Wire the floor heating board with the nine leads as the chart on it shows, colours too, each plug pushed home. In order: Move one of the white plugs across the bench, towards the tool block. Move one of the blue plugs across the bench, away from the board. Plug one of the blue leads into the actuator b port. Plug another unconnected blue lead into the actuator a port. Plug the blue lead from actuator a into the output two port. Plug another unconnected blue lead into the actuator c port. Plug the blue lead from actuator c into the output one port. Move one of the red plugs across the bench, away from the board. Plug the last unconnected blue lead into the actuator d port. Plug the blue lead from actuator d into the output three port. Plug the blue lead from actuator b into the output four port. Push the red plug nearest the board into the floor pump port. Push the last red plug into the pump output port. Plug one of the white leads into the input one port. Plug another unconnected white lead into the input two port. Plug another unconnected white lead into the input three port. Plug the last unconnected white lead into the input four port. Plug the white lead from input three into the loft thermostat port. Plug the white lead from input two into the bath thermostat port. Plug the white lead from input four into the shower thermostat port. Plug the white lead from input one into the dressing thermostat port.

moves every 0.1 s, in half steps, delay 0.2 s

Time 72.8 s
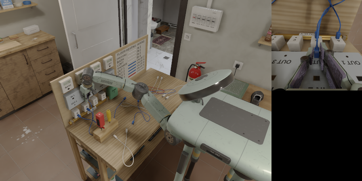C538 R407724521480597516438500422019e505695505

hold
R502496499
R513478499
R533462504500502500500e526474508
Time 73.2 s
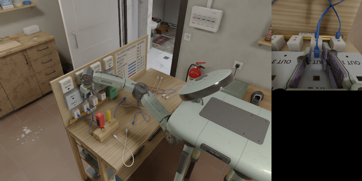C538 R407724521479597516438500422027e505695505

R566472522500508500500e560478532
R597490543500516500500e590490552
R610508554499524498500e600500553
R610518554499532498500e598506545
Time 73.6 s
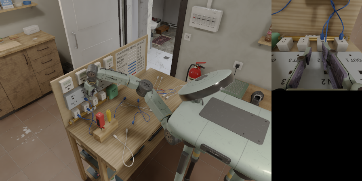C538 R418719524480596518434500425027e512691508

R610526554499536498500e601508538
R611532556497540499500e597510531
R606536554497542499500e590514524
R608542558499544498500e590516519
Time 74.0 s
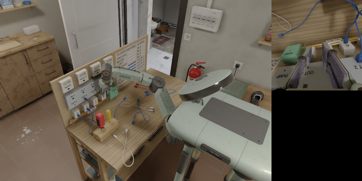C538 R442723536485596522418500442027e535692519

R604546555499544498500e584516513
R606552554499544498500e582522510
R602554552499542498500e579524505
R596554550500540500500e573522502
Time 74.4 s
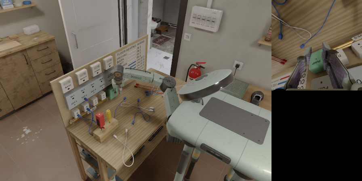C538 R468734550494597525403500477027e559697524

R596558550500538500500e571524498
R596560550499534498500e567528496
R592564546499528498500e561528494
R585566543500524500500
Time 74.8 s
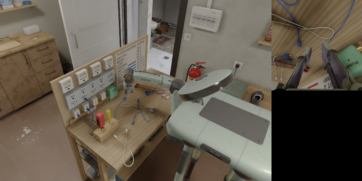C538 R487745560500597526400499502027e572701524

R561556529500514500500
R542546520
R519526510
hold
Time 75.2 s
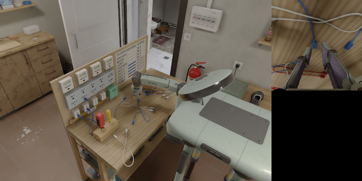C538 R504760569504597525401499517027e586709522

hold
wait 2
R498514501500494500500
R499530503500488500500
R501538502500490500500
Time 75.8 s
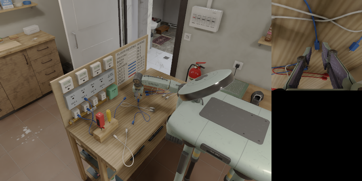C538 R505761569504597526401500516027e587710522

R500536500e503512501
R500526500
R500512500500500500473
R500506500
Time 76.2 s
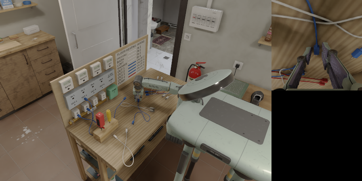C538 R505768569503597526401500511027e588713522

hold
hold
hold
hold
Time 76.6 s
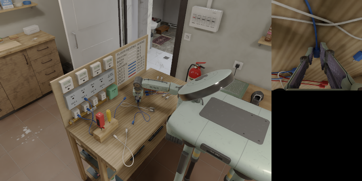C538 R504770569503597526401500511016e588714523

R500494500
R500470500502500499500
R501440502506500499500
R498408501513500499500e499448491
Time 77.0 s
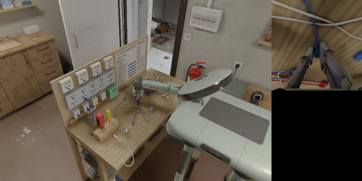C538 R504768569503597526401500511015e588713522

R498388501520500498500e499434487
R496376500526498497500e497428483
R494378501529498497500e495428480
R494374501533498497500e496430477
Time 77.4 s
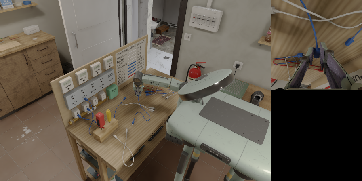C538 R504750569503594535401500510015e588704521

R495378499535498496500e497436474
R493378500536498495500e491458484
R494374501539498496500e493468488
R494372501542496496500e495468487
